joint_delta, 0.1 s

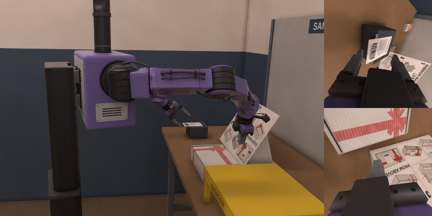R joints 94 24 61 69 103 51 34, 641 -79 154, 21 37 -91, 18 90 40, 0. L joints 100 65 36 79 37 -8 -22, 620 467 108, 74 -18 -64, 63 -15 77, 74. Torso joints 826. Base. Camera -151 -1120 603, 36 90 -24, 93 -36 2

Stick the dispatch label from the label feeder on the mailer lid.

R501500500501500500501501 L454462529449518481510500
